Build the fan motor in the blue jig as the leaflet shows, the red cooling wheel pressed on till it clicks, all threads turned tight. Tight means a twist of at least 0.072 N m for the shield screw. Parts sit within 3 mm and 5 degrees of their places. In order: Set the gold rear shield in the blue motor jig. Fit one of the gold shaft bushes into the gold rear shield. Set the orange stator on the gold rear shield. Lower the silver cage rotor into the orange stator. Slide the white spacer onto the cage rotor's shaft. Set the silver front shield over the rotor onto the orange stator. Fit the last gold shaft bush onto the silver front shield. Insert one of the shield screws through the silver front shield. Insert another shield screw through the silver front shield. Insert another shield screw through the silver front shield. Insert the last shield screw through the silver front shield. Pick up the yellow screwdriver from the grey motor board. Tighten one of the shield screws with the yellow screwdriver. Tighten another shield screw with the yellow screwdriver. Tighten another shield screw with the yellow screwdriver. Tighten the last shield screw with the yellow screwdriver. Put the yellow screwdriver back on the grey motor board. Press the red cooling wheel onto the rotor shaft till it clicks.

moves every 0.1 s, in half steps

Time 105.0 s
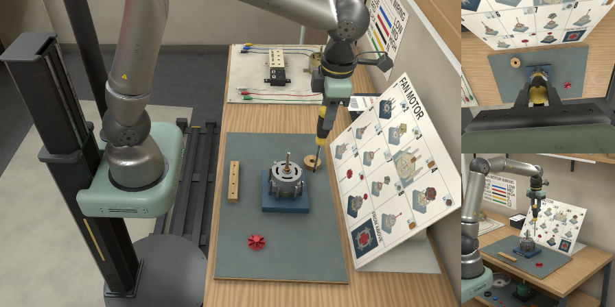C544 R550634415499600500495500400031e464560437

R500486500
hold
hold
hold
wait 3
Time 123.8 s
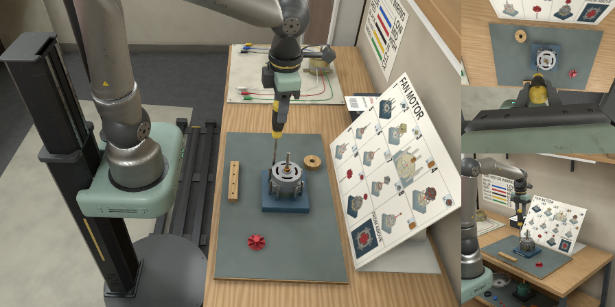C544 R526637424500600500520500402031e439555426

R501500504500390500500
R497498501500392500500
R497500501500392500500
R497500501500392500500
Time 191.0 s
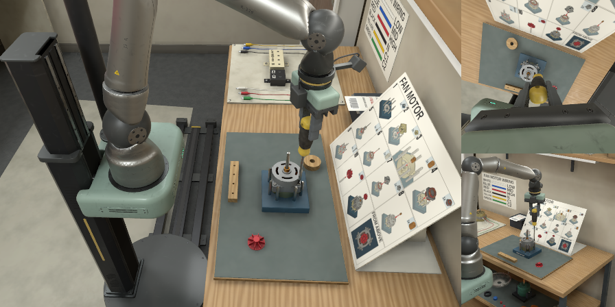C544 R540637408502600500545499411031e456558441

R497500503499392502500e501498492
R497500501500392500500
R497498501500392500500
R496498501500392500500
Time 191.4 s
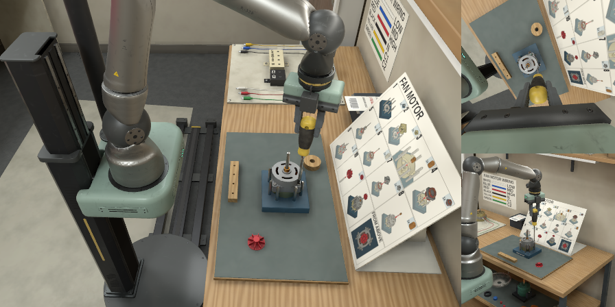C544 R539637409501600501596499473031e456558438

R497500501500392500500
R496500499500400500500
R498500499500416500500
R498500499500442500500
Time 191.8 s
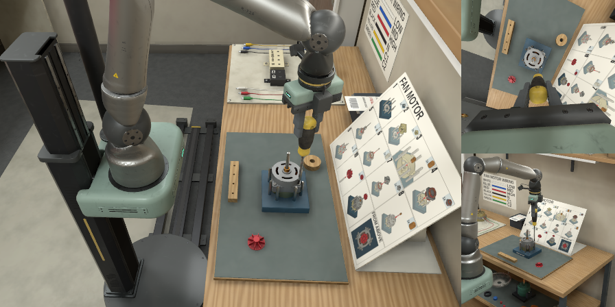C544 R538637409500600502589500546031e455557436

R500500500500474500500
R500498500
hold
R500500500500500500500
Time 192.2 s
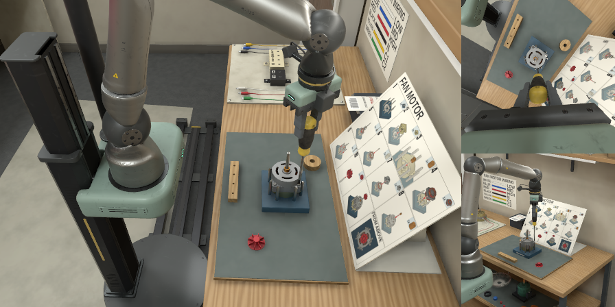C544 R538637408499600502583500556031e455557436

hold
R499502502
R499504502
R499508502
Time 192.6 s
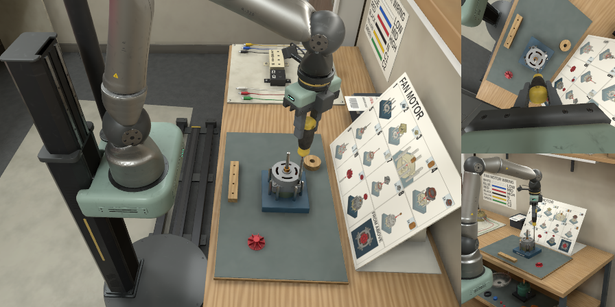C544 R538638409499600502583500556031e455557436

R500508500500510500500
R500504500499528502500e507502511
R502504501499556502500
R502504501499586502500
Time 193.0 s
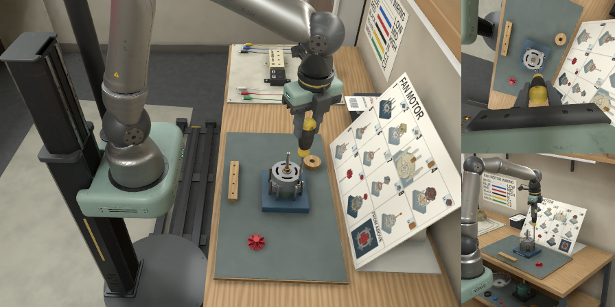C544 R539638409500600502596500527031e456558438

R503504499500602500500
R503504499500608500500
R503504499499610502500
R503504499500610500500e507504517
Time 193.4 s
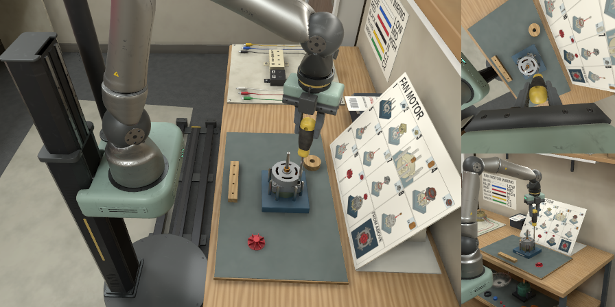C544 R539638409502600501586499448031e456558439

R503504499500610500500
R503504499499610502500
R501504496500610500500
R499504496500610500500e512506526
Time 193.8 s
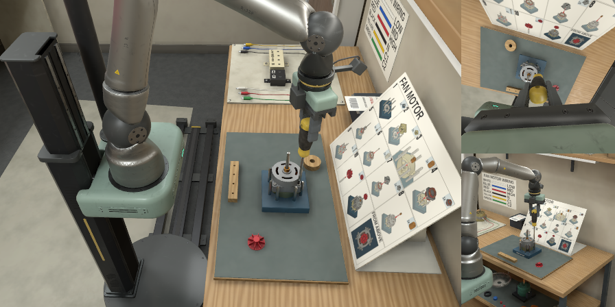C544 R540638408503600499519499402031e457558442

R499504496500610500500
R501504498499610502500
R499504497499610502500e520512539
R497504497500608500500
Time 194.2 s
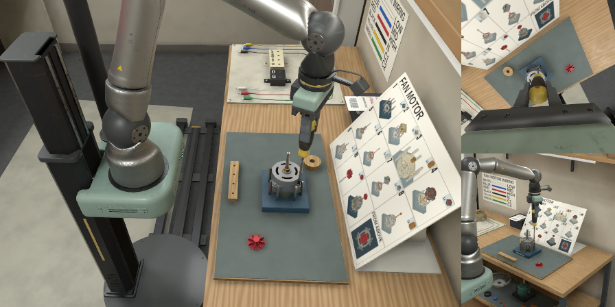C544 R540638407501600498440499420031e460560449

R496504499500610500500e527520550
R496506499500610500500
R497506501499610502500
R496506501499610502500e542536562
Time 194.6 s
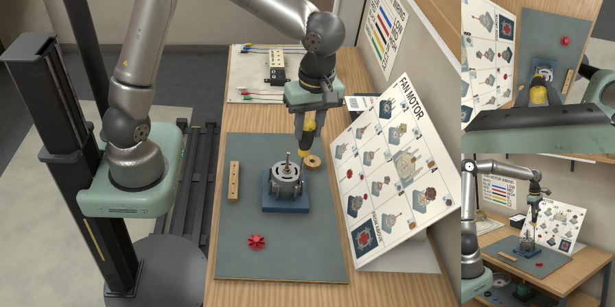C544 R539638407500600497400499490031e466565460

R497506501500610500500
R497506503499610502500
R497506503499608502500
R497506503499610502500e546552550
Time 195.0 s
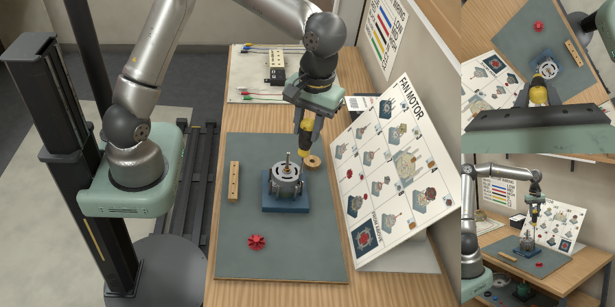C544 R538638407498600499426499567031e475573471

R497506503499610502500
R497506503499610502500
R497506503497610501500
R499506504499610502500e546560531
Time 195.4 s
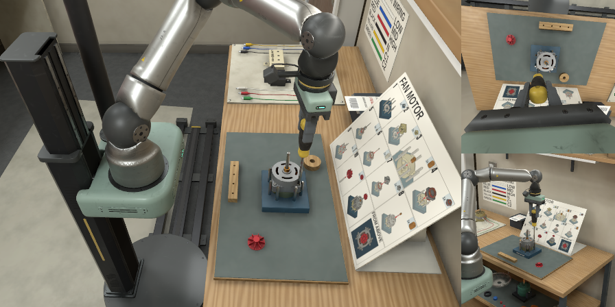C544 R538638408498600501500499600031e484584479

R501506504499610502500
R501506504499608502500
R501506504499600502500
R501506503499588502500e535550510
